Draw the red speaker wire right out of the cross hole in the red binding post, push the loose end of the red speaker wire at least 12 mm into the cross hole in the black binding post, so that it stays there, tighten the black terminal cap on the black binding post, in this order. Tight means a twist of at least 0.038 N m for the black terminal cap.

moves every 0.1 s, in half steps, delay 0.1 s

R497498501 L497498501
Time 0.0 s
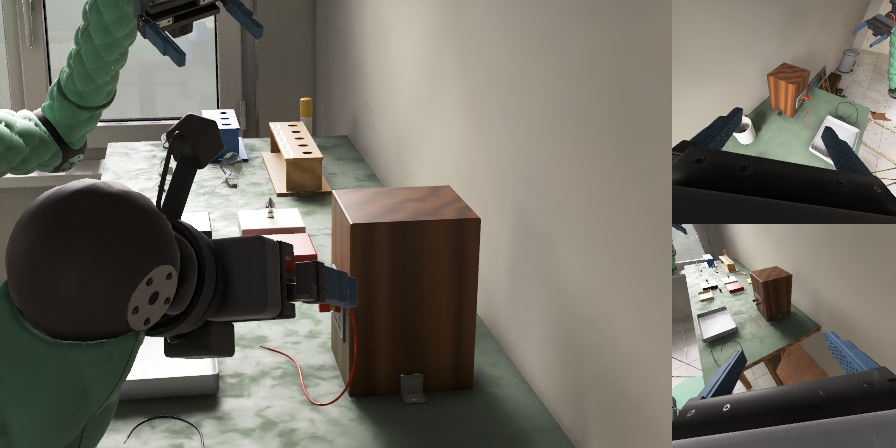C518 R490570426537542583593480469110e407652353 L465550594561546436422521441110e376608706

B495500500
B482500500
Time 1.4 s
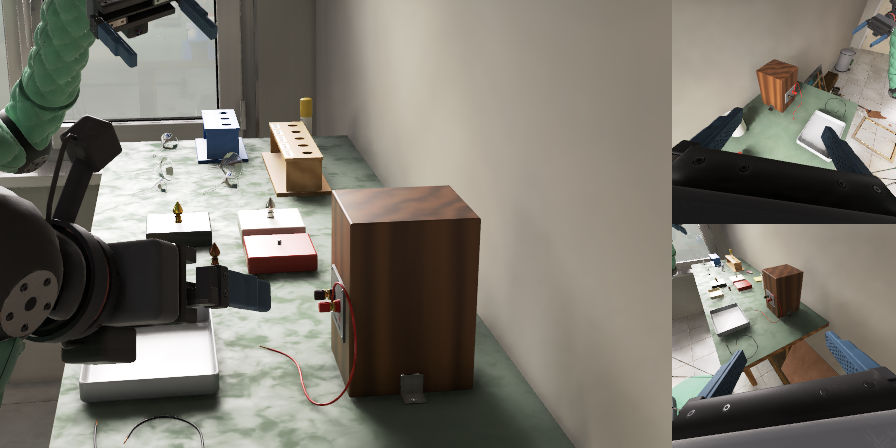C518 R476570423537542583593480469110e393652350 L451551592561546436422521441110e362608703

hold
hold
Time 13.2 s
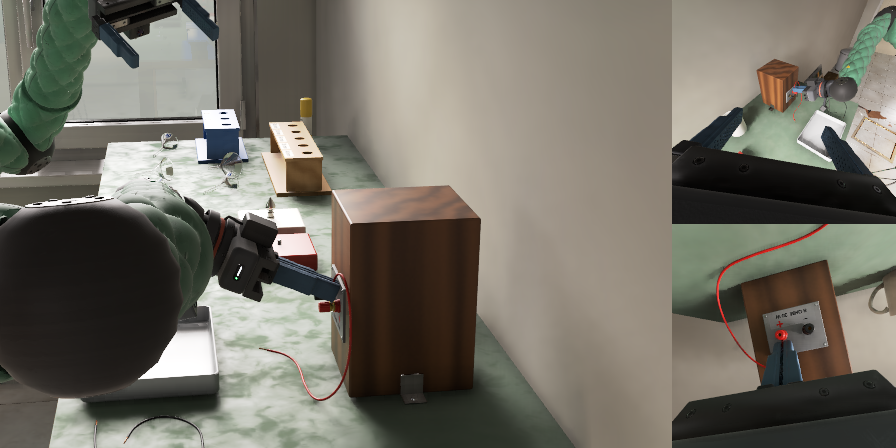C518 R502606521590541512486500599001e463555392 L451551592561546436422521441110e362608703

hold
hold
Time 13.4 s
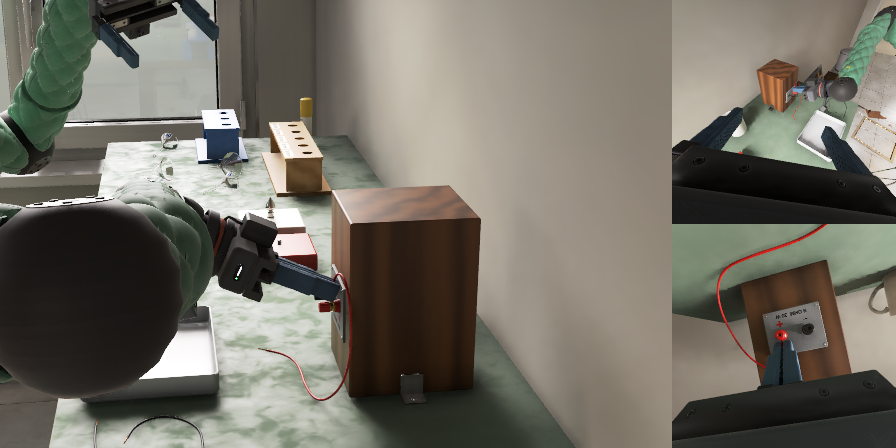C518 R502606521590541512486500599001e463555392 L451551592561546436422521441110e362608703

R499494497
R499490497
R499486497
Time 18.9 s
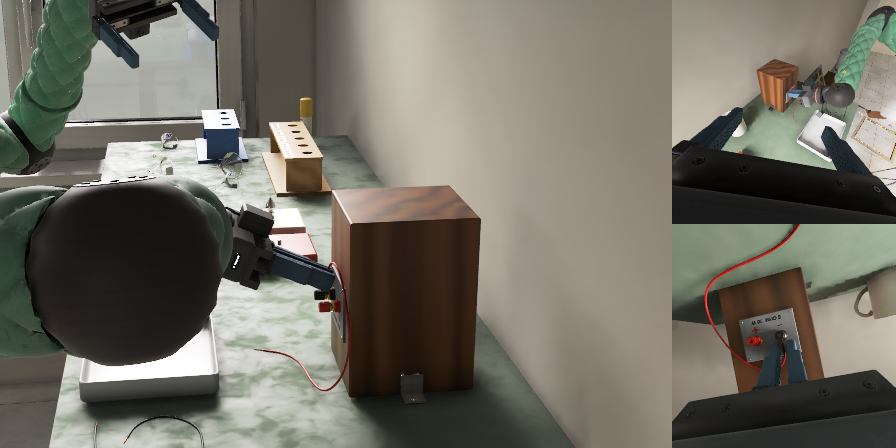C518 R500607530590541513486500599022e467555401 L451551592561546436422521441110e362608703

hold
hold
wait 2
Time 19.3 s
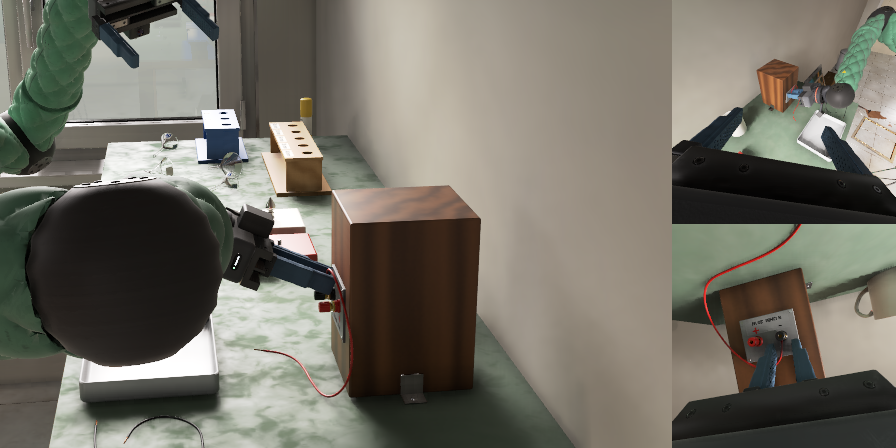C518 R500607530590541513486500599022e467555401 L451551592561546436422521441110e362608703

R493496497500498500504e500496500
R486496497500496500500
R480496496496496499500
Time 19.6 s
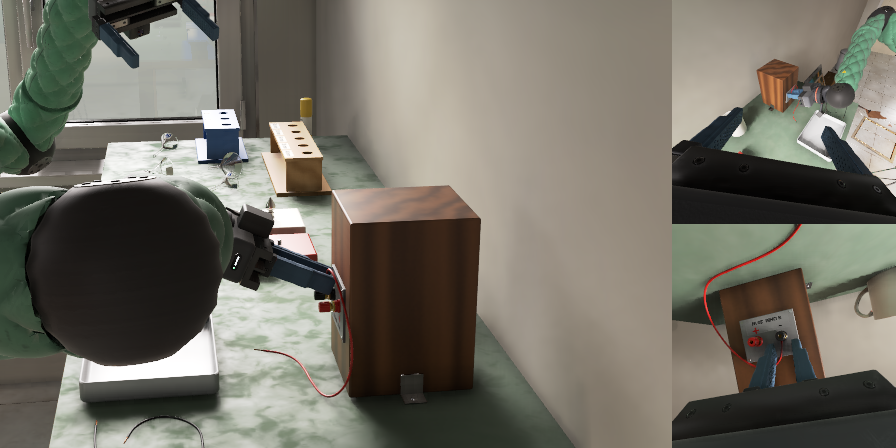C518 R500607530590541513485500599022e467554401 L451551592561546436422521441110e362608703

R476498495490494498500
R478498496478490496500
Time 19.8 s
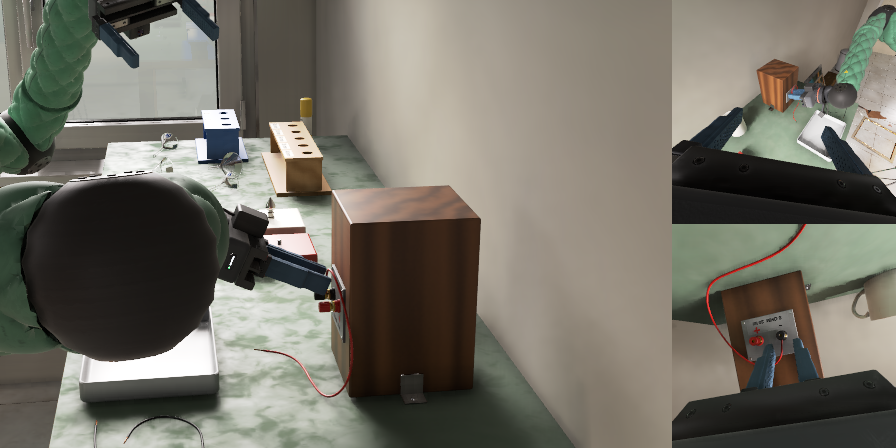C518 R498607529590541514484502599026e467553401 L451551592561546436422521441110e362608703

R481498495462484493500e497458512
R486498497440474489500e493434528
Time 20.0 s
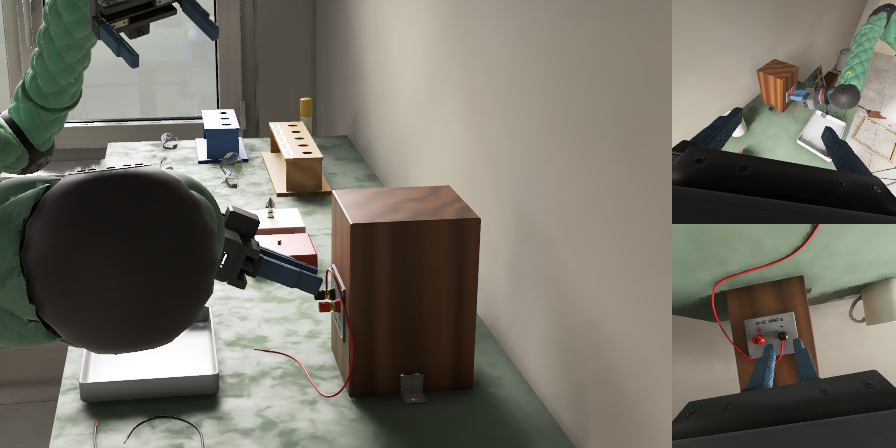C518 R496607529590541514481508598026e467552401 L451551592561546436422521441110e362608703

R488498497422466484500e489418532
R493500497407460479500e486404546
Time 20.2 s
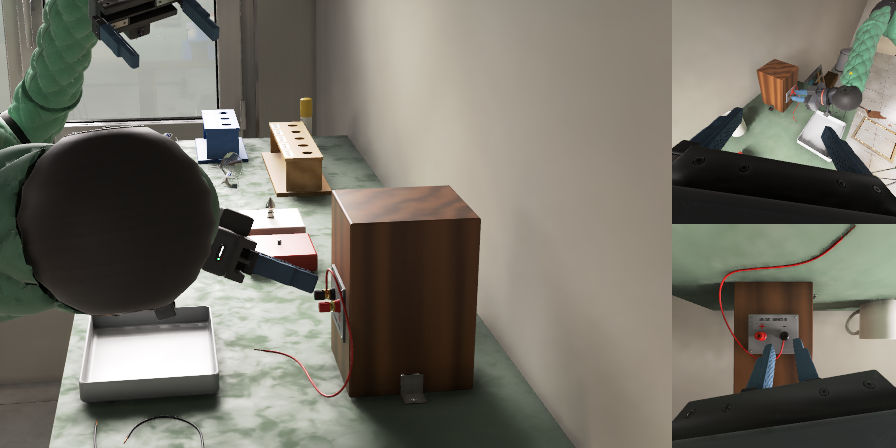C518 R495607529591540514471535589026e465541405 L451551592561546436422521441110e362608703

R495502496398458475500e482396562
R499502497393458471500e478388577
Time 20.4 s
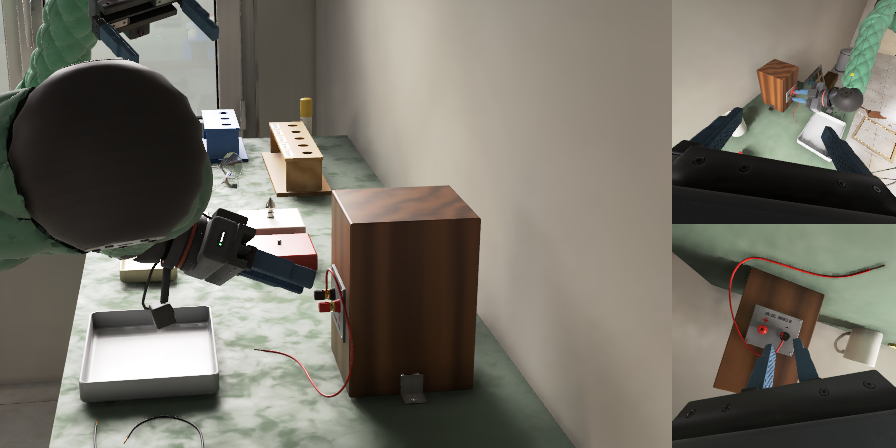C518 R494607529592537514464565567026e463529411 L451551592561546436422521441110e362608703

R498504499394462469500e476390594
R501504498391466466500e472388616
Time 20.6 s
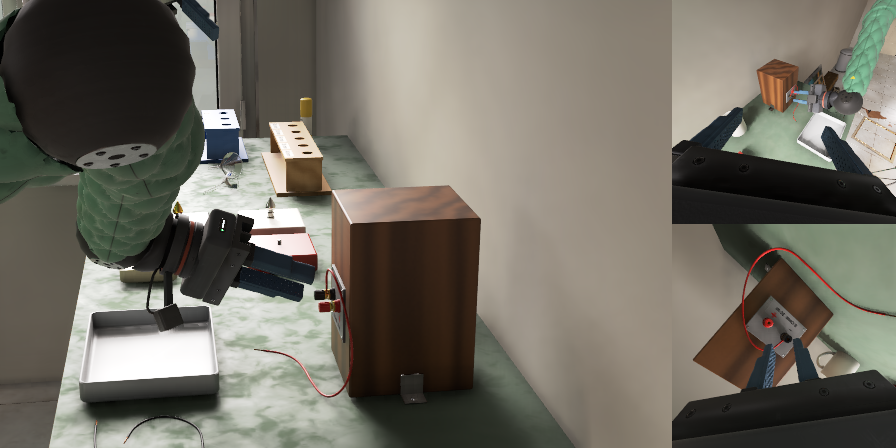C518 R494608529593533515464588533026e460518420 L451551592561546436422521441110e362608703

R499504497391470466500e467394633
R499504497391474466500e461402648
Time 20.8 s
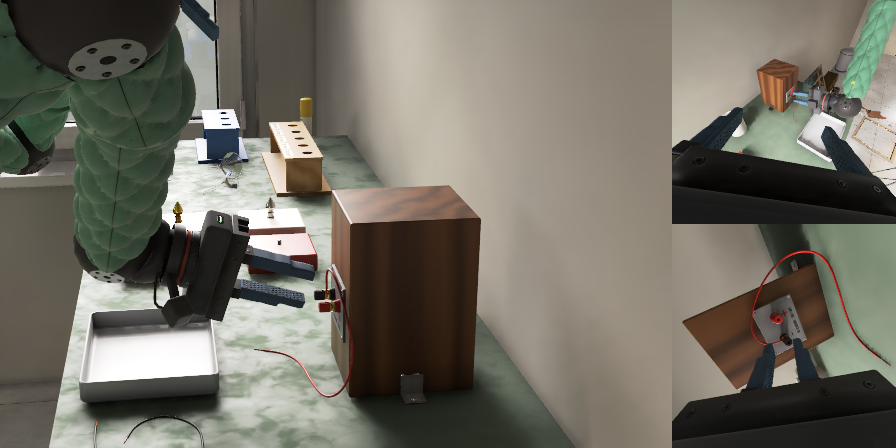C518 R494609529595526515475596493026e457506432 L451551592561546436422521441110e362608703

R499504497389476465500e454410667
R499504497391480466500e471450635
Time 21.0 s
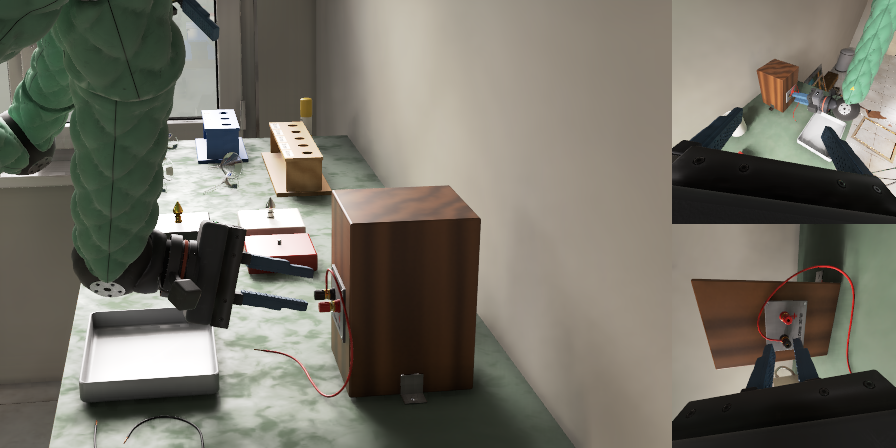C518 R494609529597520515489588453026e451496449 L451551592561546436422521441110e362608703

R498504499395484467500e503502568
R500506496395488471500e526534521
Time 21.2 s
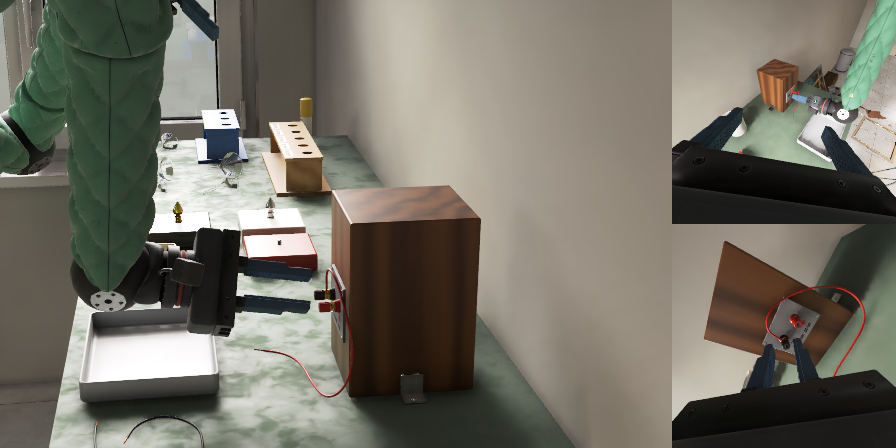C518 R494610529598514515503563423026e450494457 L450551593561546436422521441110e363608703

R501506496394490473500e530538505
R498500499392490474500e524530505
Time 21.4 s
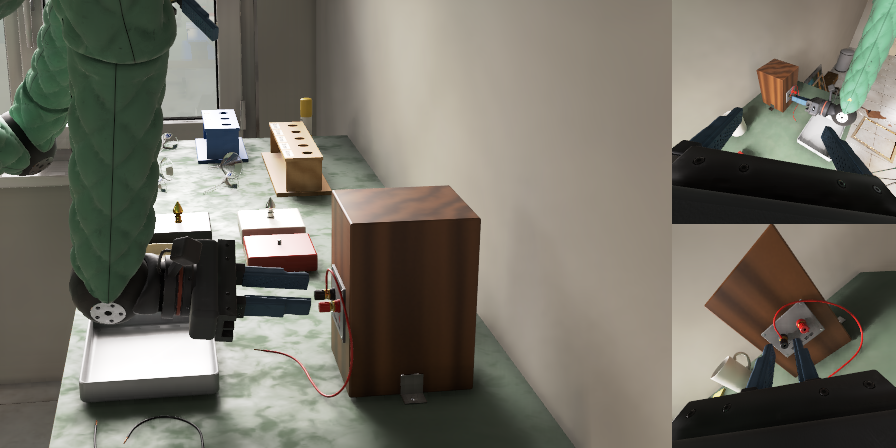C518 R495611528598510515511531405026e453497457 L451551592561546436422521441110e363608703

R496500500389492476500e519526505
R496498500388492477500e511518504
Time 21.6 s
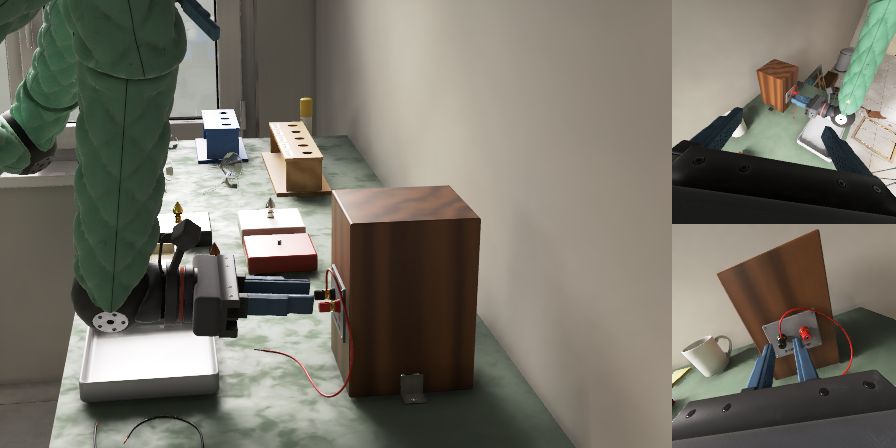C518 R495611529599507515516491402026e454499457 L451551592561546436422521441110e362608703

R498498499386492479500e507512503
R499498497387494481500e506508502
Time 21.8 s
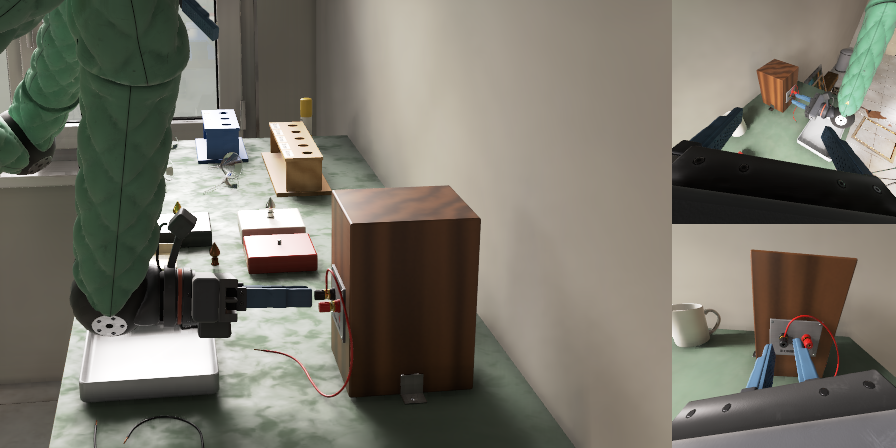C518 R494611529599505515516453413026e454500457 L451551592561546436422521441110e363608703

R500496496384494482500e506506502
R499498497399494484500e506506502
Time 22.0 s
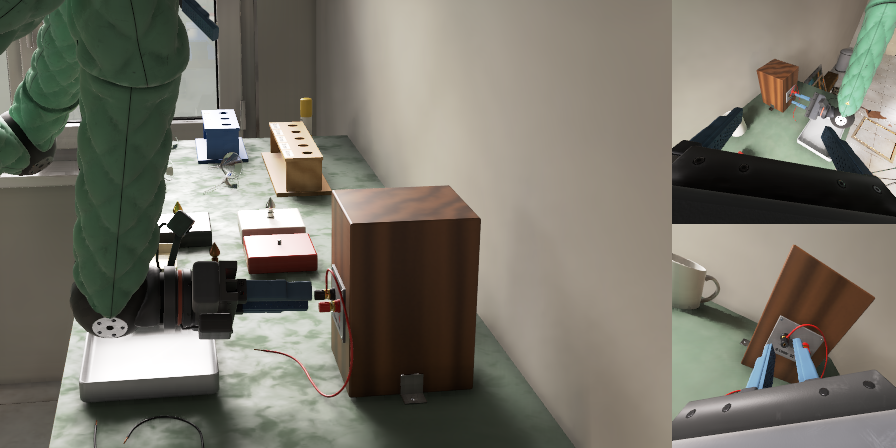C518 R494611529599505515513421440026e455500457 L451551592561546436422521441110e363608703

R498496499415494486500e506506502
R498498499447498492500e505508504
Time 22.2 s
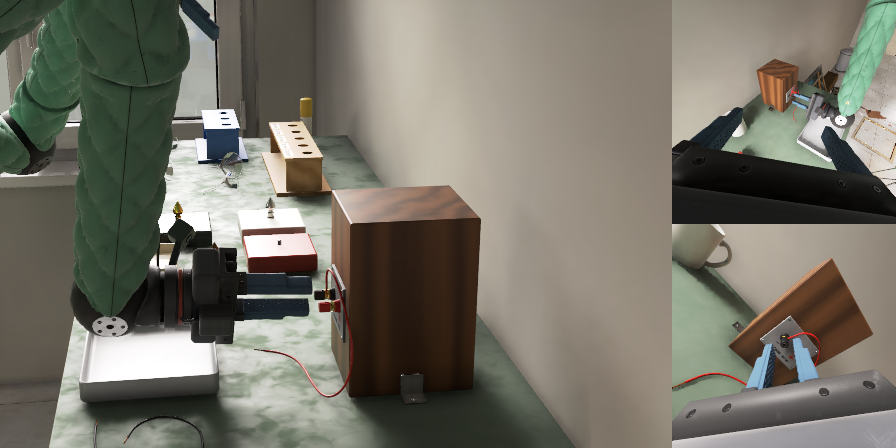C518 R494611529599505515510405471026e455500457 L451551592561546436422521441110e363608703

hold
hold
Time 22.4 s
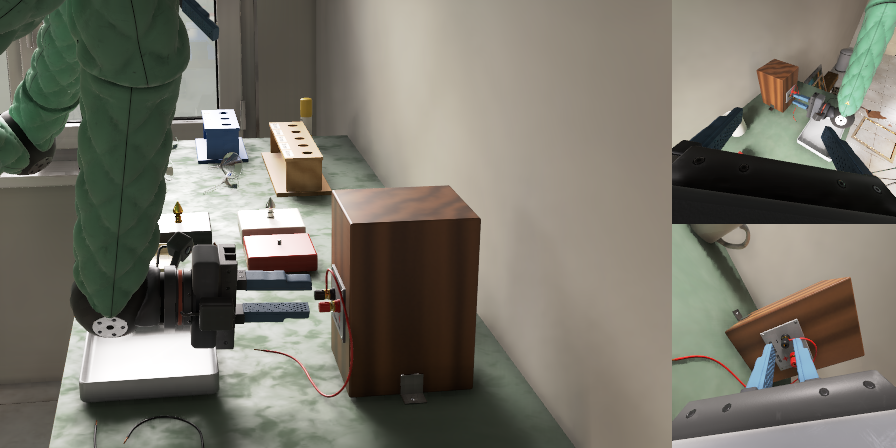C518 R495611529599506515507401487026e455500457 L451551592561546436422521441110e363608703

hold
hold
hold
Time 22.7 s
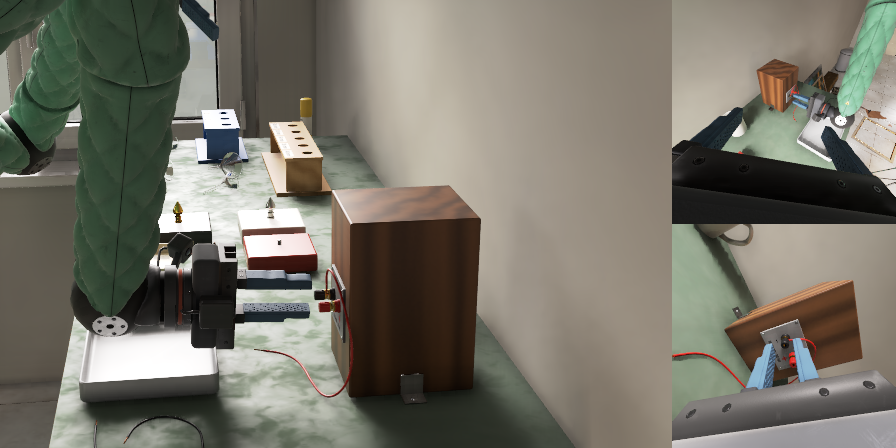C518 R495611529599506515508401487026e455500457 L451551592561546436422521441110e363608703

hold
R507496498500498500497
R513496499500498500494e509512488
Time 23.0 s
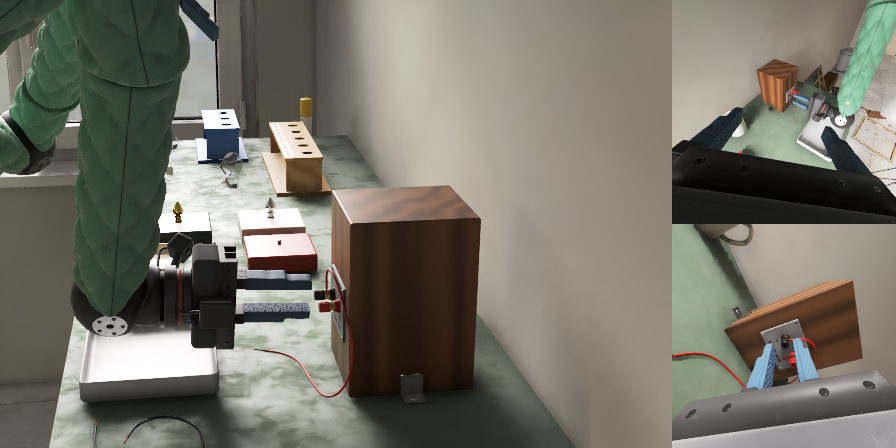C518 R495611529599506515508401487026e454500457 L451551592561546436422521441110e363608703

R515496500e514520480
R511498500e518526475
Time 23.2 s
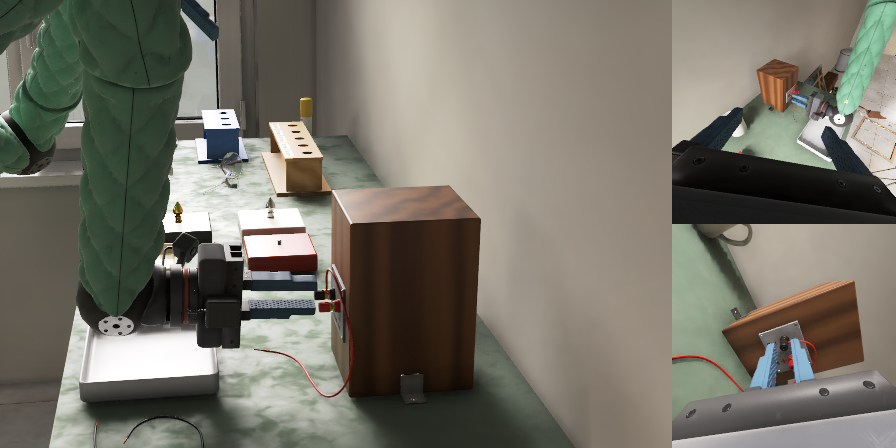C518 R496611529599506516508401487020e455500456 L451551592561546436422521441110e363608703

R509498499e518528475
Re518526477
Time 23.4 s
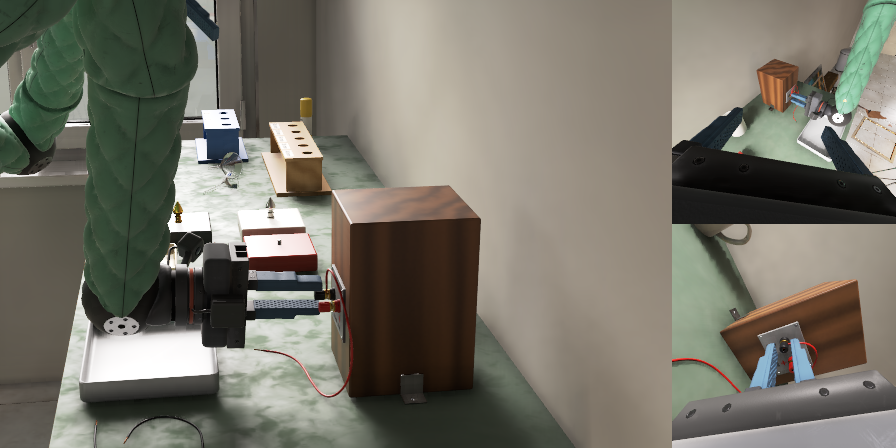C518 R498611529599506516508401487020e457503451 L451551592561546436422521441110e363608703

hold
hold
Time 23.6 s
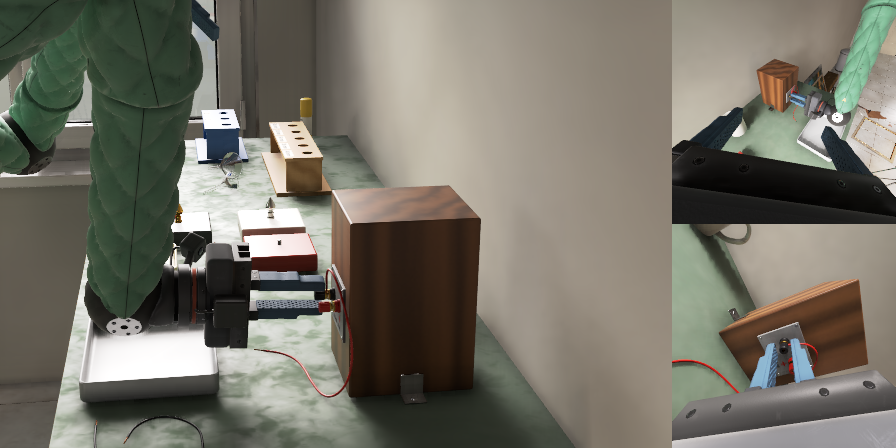C518 R498611529599506516508401487020e458504449 L451551592561546436422521441110e362608703

hold
R499498497500500500480
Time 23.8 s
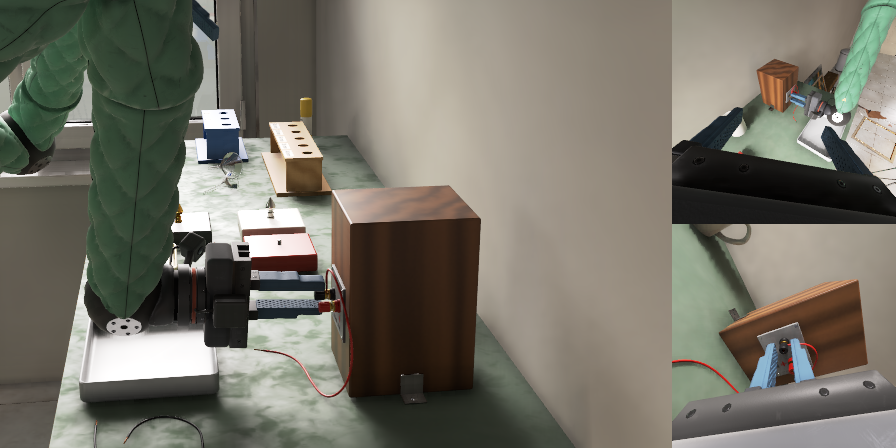C518 R498611529599506516508401487020e458504449 L451551592561546436422521441110e362608703

hold
hold
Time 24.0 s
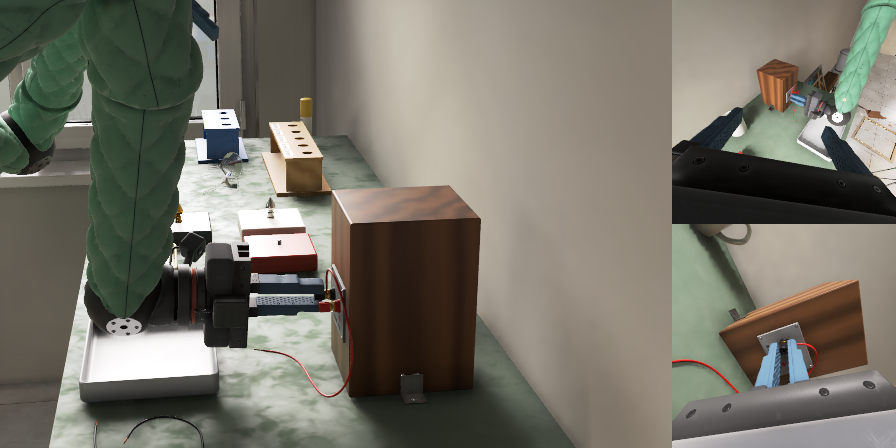C518 R498611529599506516508401487012e458504449 L451551592561546436422521441110e362608703

hold
R499498497525502503500
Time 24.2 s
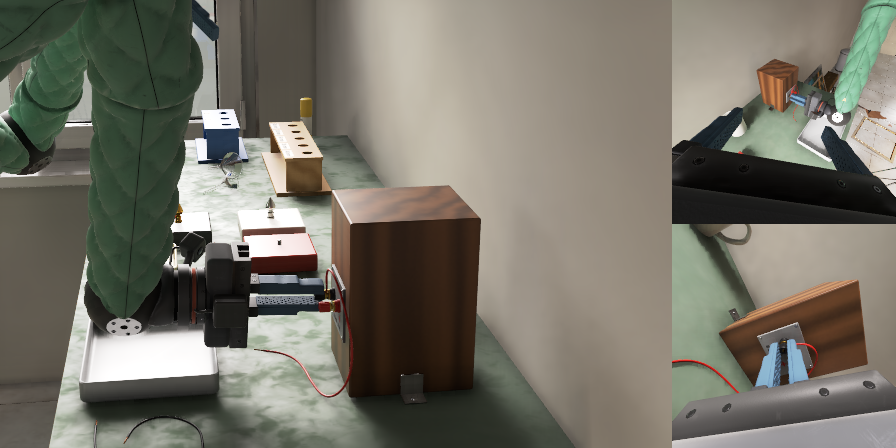C518 R498611529599506516508401487011e458504449 L451551592561546436422521441110e362608703

R498498499569504510500
R499498497603504517500
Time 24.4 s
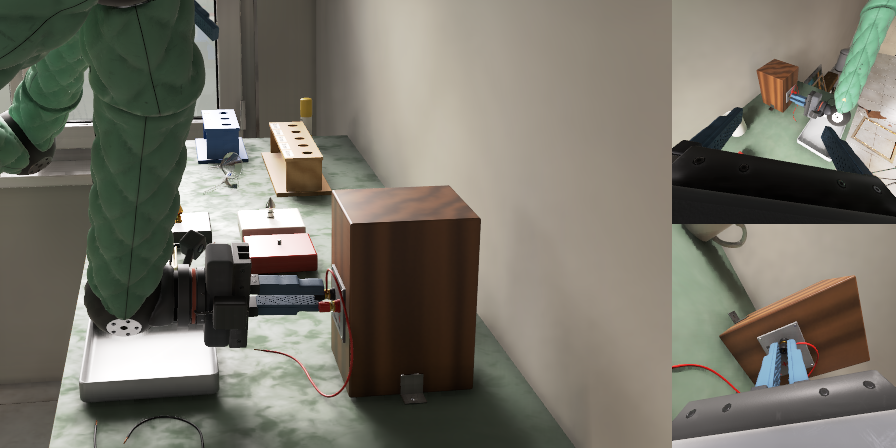C518 R498611529599505515510406467011e461511442 L451551592561546436422521441110e363608703

R499498497613504519500
R499498497615506520500
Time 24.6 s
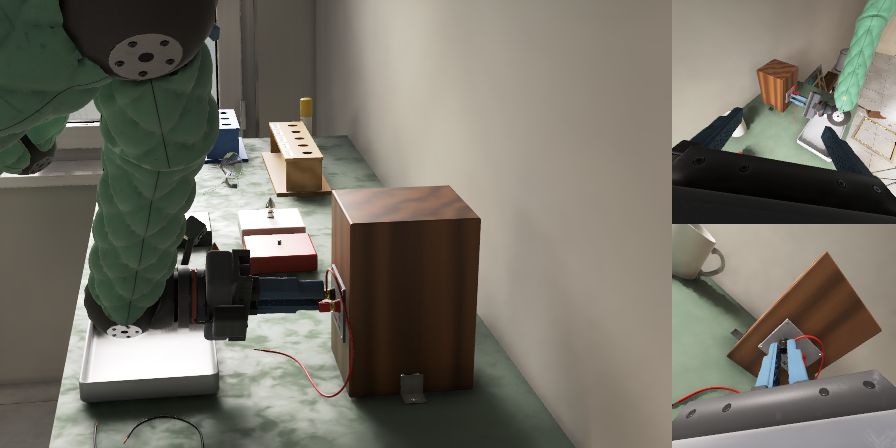C518 R498611529598505517515428433011e466524429 L451551592561546436422521441110e362608703

R499498497617508520500e531644405
R498496499617506520500
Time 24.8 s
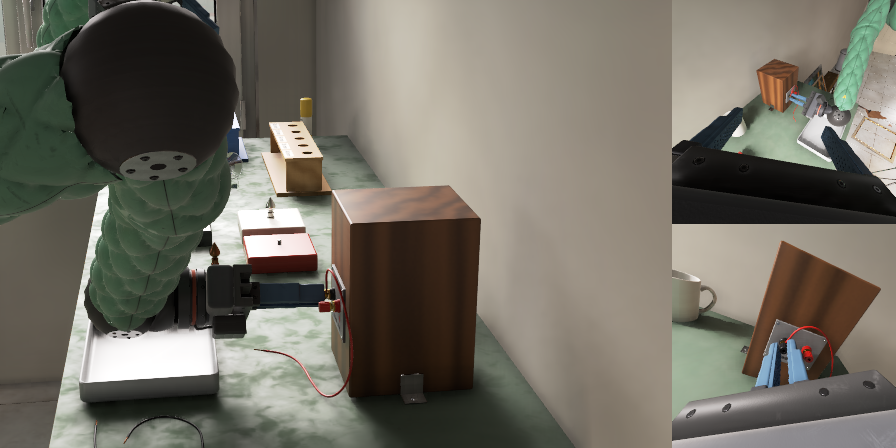C518 R498611529599505516517453413011e468531423 L451551592561546436422521441110e362608703

R498496499615506520500e514640426
R499496497615506520500
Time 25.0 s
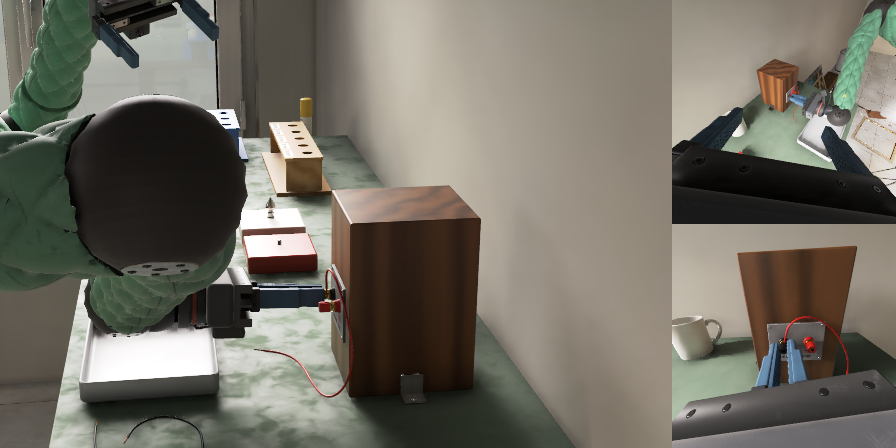C518 R498611529599505516516503401011e471552411 L451551592561546436422521441110e362608704

R499496497615508520500e503634449
R499496497615508520500
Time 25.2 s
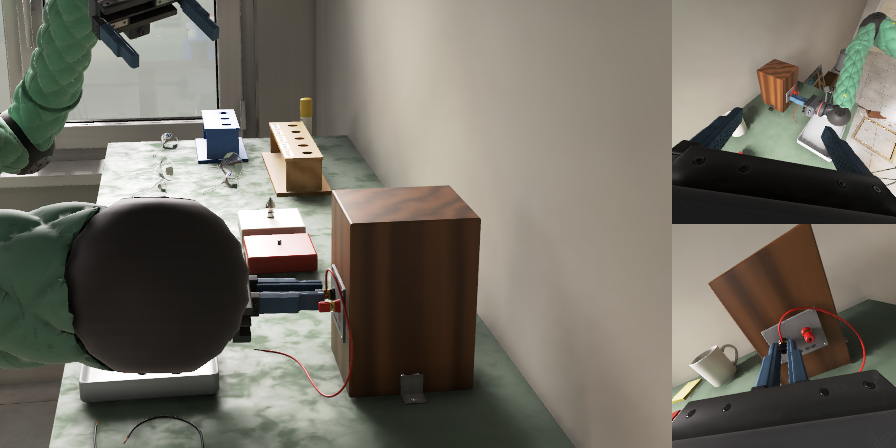C518 R498611530598505517513543410011e471566405 L451551592561546436422521441110e362608704

R499496497617508520500e492628465 Le505508498
R499496497619508519500
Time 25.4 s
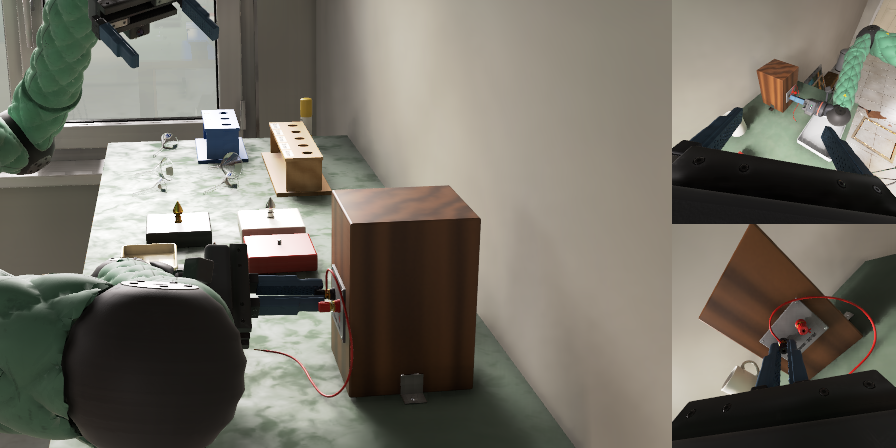C518 R498611530599505516508569428011e470572403 L451551592561546436422521441110e362608704

R500498496615508520500e485620479
R500498496591506514510
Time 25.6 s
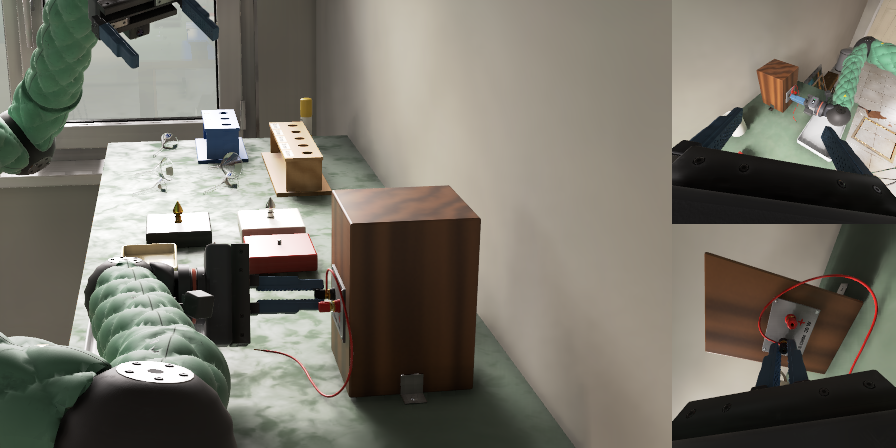C518 R498611530599505516500596471011e468592398 L451551592561546436422521441110e362608703

R500498496546504508508
R499498497514502503500
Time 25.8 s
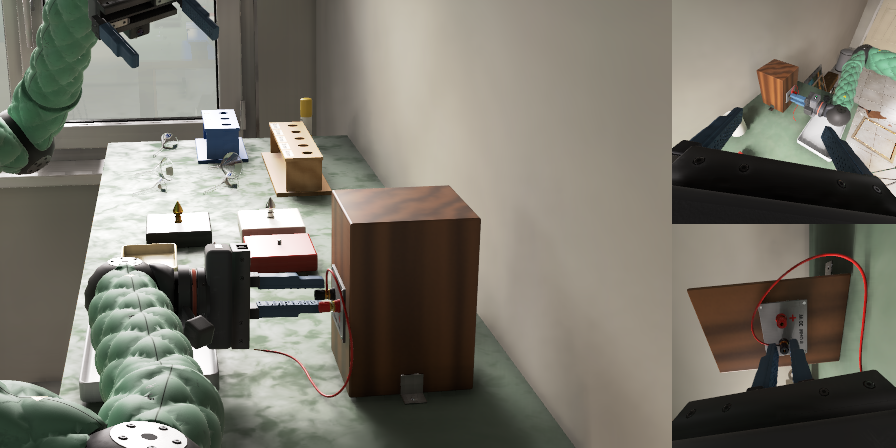C518 R498611529599505516497600491021e467598397 L451551592561546436422521441110e362608704

R498496499
R496498499475498497500
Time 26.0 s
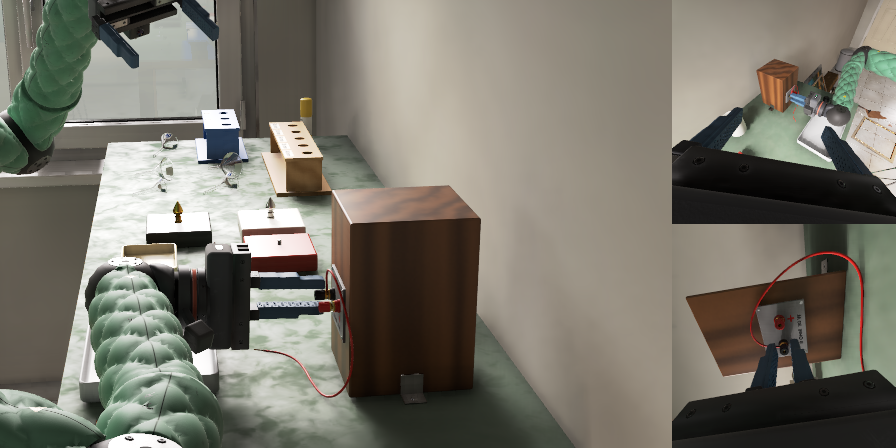C518 R498611529599505516496600492019e467598398 L451551592561546436422521441110e362608703

R497498497431496490500e512432513
R499496497399496484500e519392523
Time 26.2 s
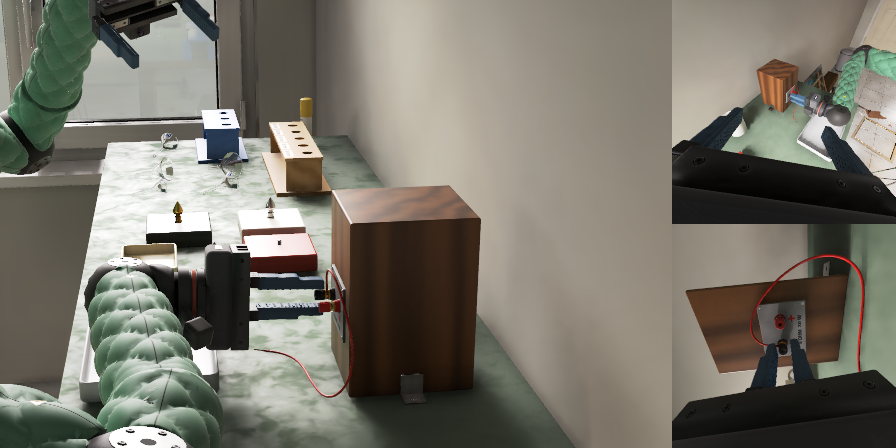C518 R498611529599505516498598480019e467596398 L451551592561546436422521441110e362608703

R498496499385494480500
R498496499384494482500e513378533
